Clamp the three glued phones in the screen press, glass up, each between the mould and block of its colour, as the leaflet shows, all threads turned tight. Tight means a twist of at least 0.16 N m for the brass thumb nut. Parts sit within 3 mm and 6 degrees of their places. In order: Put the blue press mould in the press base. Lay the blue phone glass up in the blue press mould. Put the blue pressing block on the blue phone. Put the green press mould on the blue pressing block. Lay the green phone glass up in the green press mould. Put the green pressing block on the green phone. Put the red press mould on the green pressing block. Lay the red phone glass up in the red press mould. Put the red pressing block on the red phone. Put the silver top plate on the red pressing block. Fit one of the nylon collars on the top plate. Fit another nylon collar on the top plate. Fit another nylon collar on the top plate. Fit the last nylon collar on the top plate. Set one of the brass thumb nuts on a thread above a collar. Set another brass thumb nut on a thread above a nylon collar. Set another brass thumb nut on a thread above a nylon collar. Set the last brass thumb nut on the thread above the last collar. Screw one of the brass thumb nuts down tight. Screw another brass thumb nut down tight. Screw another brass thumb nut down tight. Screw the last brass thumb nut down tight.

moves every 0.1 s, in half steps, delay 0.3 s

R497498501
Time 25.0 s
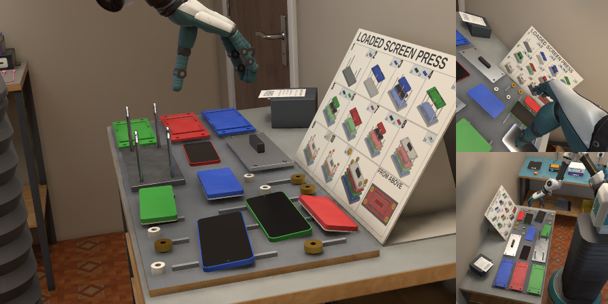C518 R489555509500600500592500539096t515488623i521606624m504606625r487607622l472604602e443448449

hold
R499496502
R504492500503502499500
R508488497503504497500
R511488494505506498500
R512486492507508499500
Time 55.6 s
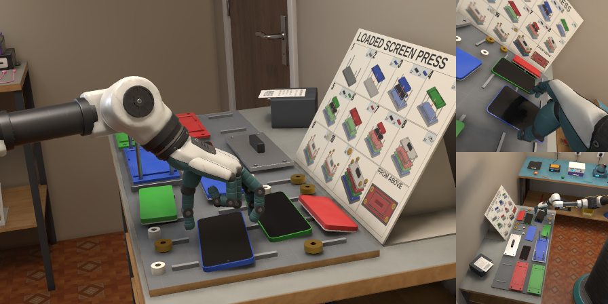C518 R490602477505600500599495510082t515498625i524596626m507595625r490540566l478539560e385552451

R499518502
R499506502
hold
R496498500
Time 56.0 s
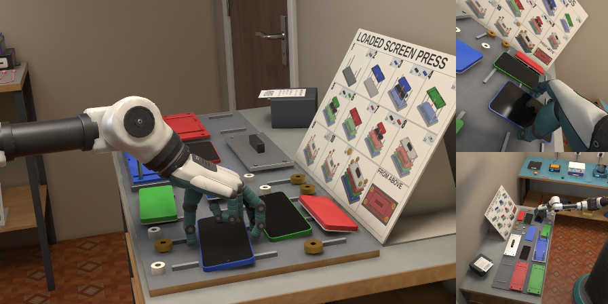C518 R490609477507600500599493510082t515498625i524596626m507595626r490540566l478539560e384554454

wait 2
Rt501511500i500489500m500489500
hold
Rt500511500i500491500m500495499
Rt500503501i499503500m500502499l501500499
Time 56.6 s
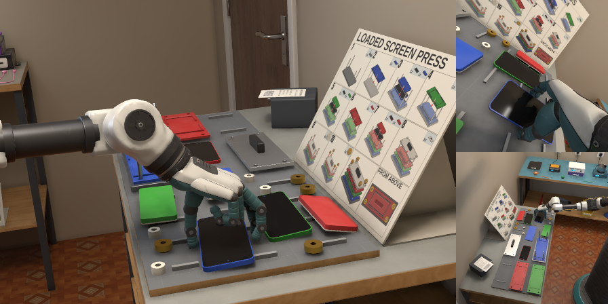C518 R490609477507600500599493510082t515498625i524596626m507595626r490540566l478539560e384555455

Rt500507501i499501500m500500499r500500497l501500497
Rt500510501i499499500m500498500
Rt501510500i500495500m500495500r500500497l501500497
Rr500500497l501500497
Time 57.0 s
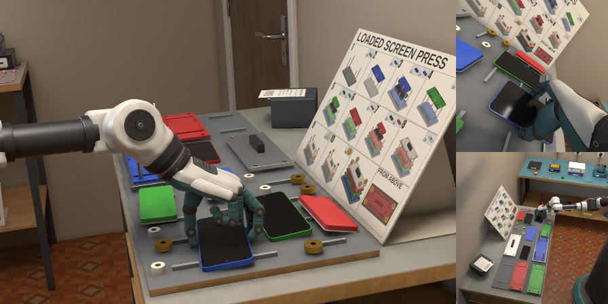C518 R490609477506600500599494510074t515501624i524589626m507590625r490540566l479539560e384555455

Rt500511500r500500497
Rt500512500i500495500m499495499r500500497l500500498
Rr500500497l500500498
Rl500501498
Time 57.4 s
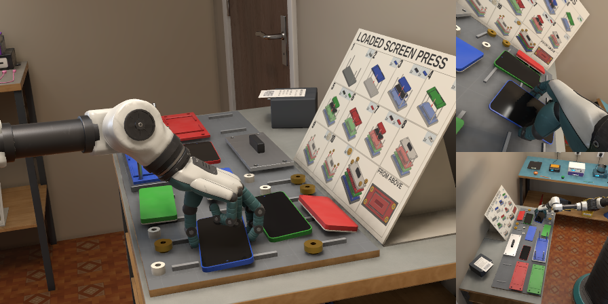C518 R490609477506600500599494510073t515502624i524589625m507589625r490540562l479539556e384555455

R500496500500498500500
R502496501499496502500m500495500r500501498l500501499
R502494501499494504500
R501494503495492507500
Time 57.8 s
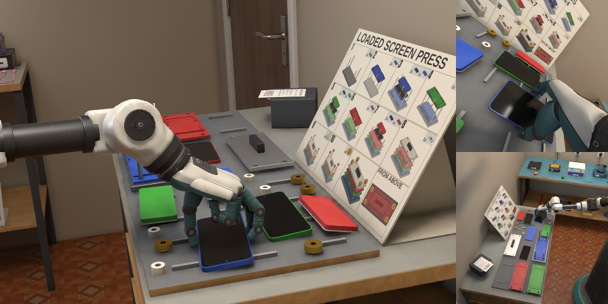C518 R490609477506600500599494510072t515502624i524589625m506589625r490540558l479540553e384555455

R502494505492490510500r499502499l500501499
R502494505491490512500
R502496505494490510500
R501496503496490505500
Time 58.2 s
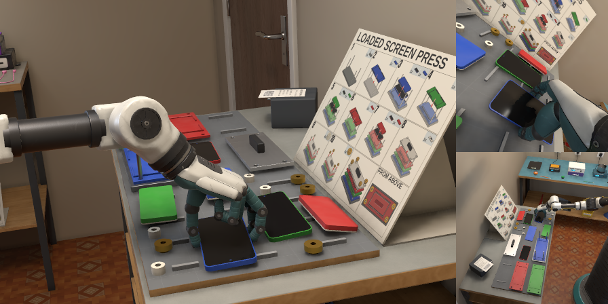C518 R491609477502600498599498515072t515502624i524589625m506589625r491541557l479541552e386553457

R499496502499492502500
hold
hold
Rt499509501i500496501m500496500r500501500
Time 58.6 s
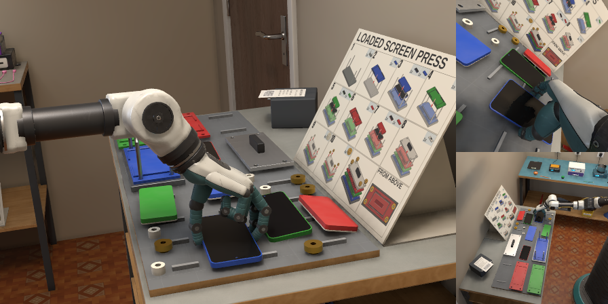C518 R491609477497600494597505522072t515502624i524589625m506589625r490542556l478541551e390551462

Rt500503500i500499500m500499500
Rt500499500i500501500m500501500r500499500
Rt500497500i500503500m500503500r500499500
Rt500495500i500505500m500505500
Ri500506500m500506500r500500503l500500503
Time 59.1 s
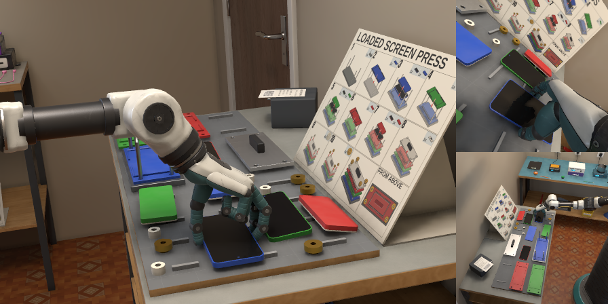C518 R491609477497600494597505523073t514502624i524589626m506589625r490543556l478541551e390551462

Rt501498500i500504500r500499504l500499503
Rt501500500r500499507l501498506
R497494501t500501500
R497486501r500500504l500500503
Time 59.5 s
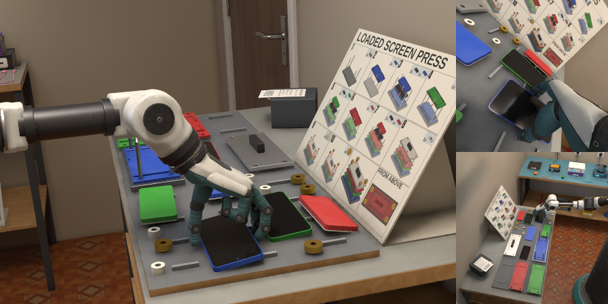C518 R491609477496600494597505523083t514497624i524595626m506595625r490542557l478541552e390551462

R496476500499500497500r500500502l500500502
R496474500500500494500r500500502
R494478500502500490500
Rl500500501
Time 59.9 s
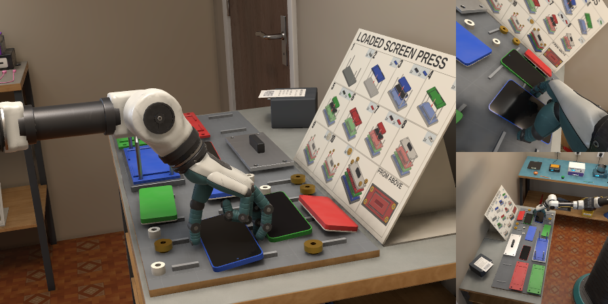C518 R491608478496600494597505523085t515497624i524597626m506596625r490540564l479540558e390551462

R496492500
hold
hold
hold
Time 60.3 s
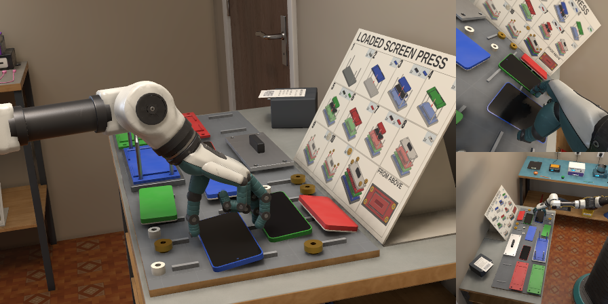C518 R491605477502600495597500523085t515497624i524597626m506596625r490540566l478539559e388551457

R496498500503500497500t500501500i500499500m500499500
R494500500507500494500
R493506497508500490500i500499500
R493512495511500489500
R494514498507500492500
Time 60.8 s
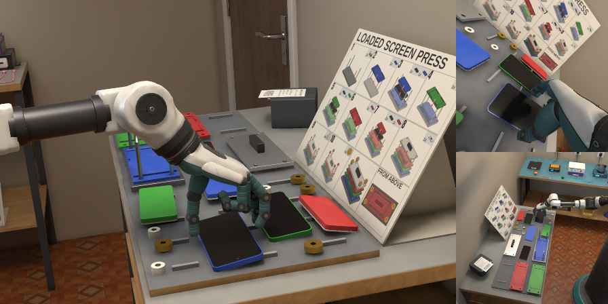C518 R491605478502600496597499523084t515497624i524596626m506596625r490540566l478539560e388552457

R498514499
R497510501
hold
hold
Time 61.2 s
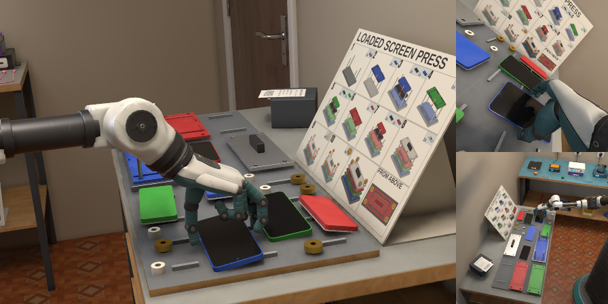C518 R491608477508600502597492523083t515498624i524595626m506596625r490540566l478539560e385553452

R497498501
hold
hold
Rt500508501i500495500m500494500
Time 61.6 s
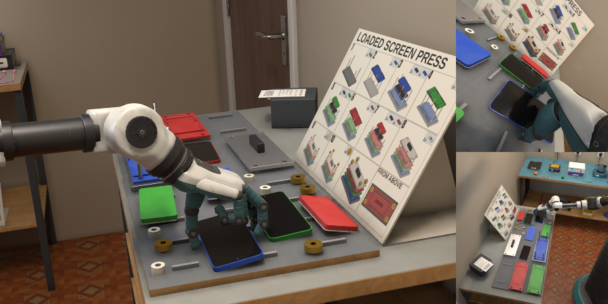C518 R491609477508600502597491523083t515498624i524595626m506596625r490540566l478539560e385553453

Rt500512500i500489500m500488500
Rt500509500i500494500m500493500
Rt501505501i500501500m500501500r500500499l501500499
Rt501510501i499500500m500500499r500500497l501500497
